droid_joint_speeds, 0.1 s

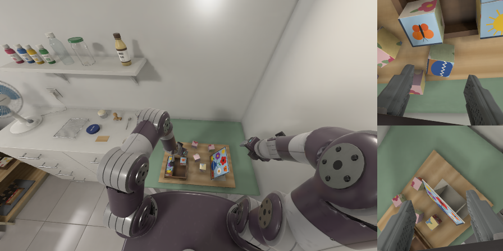R joints 20 -6 4 148 -122 -11 -36, 352 -258 341, 49 0 -87, -55 -77 -31, 66. L joints -12 27 51 95 -14 -20 4, 452 90 102, 42 -17 -89, 37 93 0, 66. Torso joints 781. Base. Camera 19 6 874, 65 5 -75, 8 -100 0

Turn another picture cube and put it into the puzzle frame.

[0.00, 0.02, -0.01, -0.01, -0.01, 0.00, 0.01, 0.29, -0.07, 0.40, -0.07, -0.42, 0.14, 0.10, 0.01, 0.30, -0.001, 0.000, 0.000, 0.00]
